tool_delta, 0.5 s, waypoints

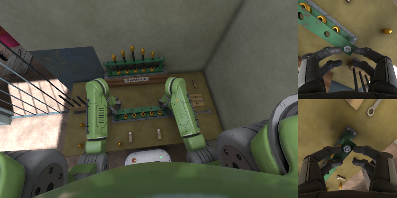R 115 758 301, 0 100 0, 69 0 -73, 24, tips 18 -20 130, 18 20 131, -18 20 130, -18 -20 130. L -218 758 291, 0 100 0, -75 0 -66, 24, tips 18 20 131, 18 -20 130, -18 -20 131, -18 20 130. Base. Camera 881, 0 90 43, 100 0 0

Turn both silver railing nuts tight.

R508515500500500388501t500500500i500500500m500500500r500500500 L509515501500500388499t500500500i500501500m500500500r500500500 B500500500
